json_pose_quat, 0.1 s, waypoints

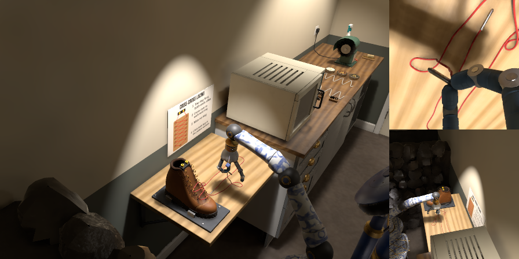R 585 -170 907, 3 -1 -100, 98 -22 4, 57, tips 0 -92 137, 9 0 131, -9 0 131. Base. Camera 121 1125 2038, 38 -75 -54, -87 -48 5
{"arm": {"position": [0.585, -0.170, 0.907], "rotation": [0.013, 0.780, 0.626, 0.011], "gripper": 0.057, "thumb": [0.000, -0.092, 0.137], "index": [0.009, 0.000, 0.131], "middle": [-0.009, 0.000, 0.131]}, "base": [0.000, 0.000, 0.000]}

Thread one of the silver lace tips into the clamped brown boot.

{"arm": {"position": [0.608, -0.126, 0.935], "rotation": [0.072, 0.847, 0.477, 0.224], "gripper": 0.042, "index": [0.003, -0.001, 0.127], "middle": [-0.003, -0.001, 0.127]}}
